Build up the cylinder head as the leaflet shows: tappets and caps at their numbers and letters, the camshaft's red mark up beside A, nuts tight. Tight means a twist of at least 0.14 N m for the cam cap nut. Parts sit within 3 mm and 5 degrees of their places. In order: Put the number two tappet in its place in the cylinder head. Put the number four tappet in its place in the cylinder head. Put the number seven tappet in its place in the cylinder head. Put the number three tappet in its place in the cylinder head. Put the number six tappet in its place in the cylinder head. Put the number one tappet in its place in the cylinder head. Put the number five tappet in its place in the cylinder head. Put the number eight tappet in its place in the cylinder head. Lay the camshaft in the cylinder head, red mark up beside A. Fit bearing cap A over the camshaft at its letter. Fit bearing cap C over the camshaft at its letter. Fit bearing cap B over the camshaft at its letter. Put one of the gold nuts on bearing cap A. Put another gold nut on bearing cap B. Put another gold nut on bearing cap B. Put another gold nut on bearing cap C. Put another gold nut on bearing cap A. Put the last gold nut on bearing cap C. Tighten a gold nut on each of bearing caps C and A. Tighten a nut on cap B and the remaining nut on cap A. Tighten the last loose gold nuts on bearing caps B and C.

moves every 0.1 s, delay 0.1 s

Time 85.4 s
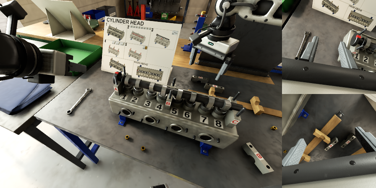C547 R561570346507600505441500581110e605516290 L448551325515564575598500481045e377505250 E491546

R543534521498475502500
R542535520498477502500
R541535520498480501500
R538533518499484501500
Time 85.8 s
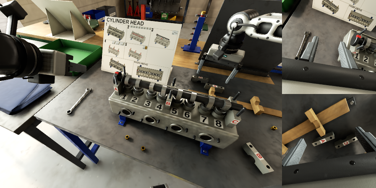C547 R580584355502600503416500554110e608523288 L448551325515564575598500481045e377505250 E491546

R529529515499488501500
R518524509500493500500
R507516505
hold
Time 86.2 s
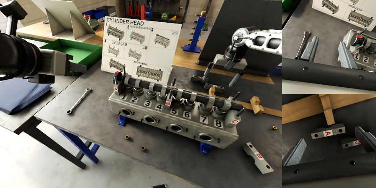C547 R592597361500600501408499538110e606528291 L448551325515564575598500481045e377505250 E491546

R500501501500499500500
hold
R500500500500500500500
R499503500500501500500
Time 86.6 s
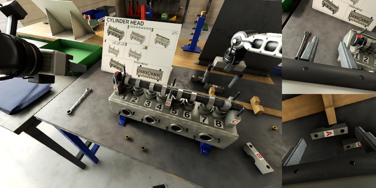C547 R593599361500600502407500537110e606529291 L448551325515564575598500481045e377505250 E491546

R499508499499503500500
R499512499498503500500
R500513499
R500511500
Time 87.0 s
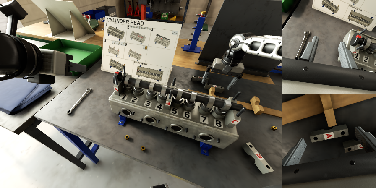C547 R593602361500600500408500540110e605530292 L448551325515564575598500481045e377505250 E491546

R500507500
R500504500500500500460
R500501500500500500460
R500500500500500500460
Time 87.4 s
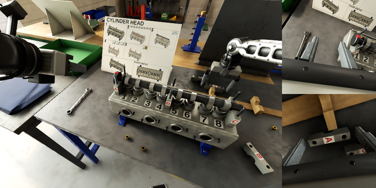C547 R593605361500600500408500540098e605531292 L448551325515564575598500481045e377505250 E491546

R500499500500500500490
R500494500500500500490
R499484500500501500490
R497471500501503500500
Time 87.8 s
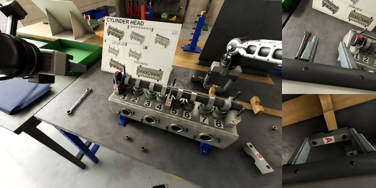C547 R593605361500600500408501540085e605531292 L448551325515564575598500481045e377505250 E491546

R492459498500506500500e503482496
R484451496500510500500
R474449494500513500500
R466453492499516500500
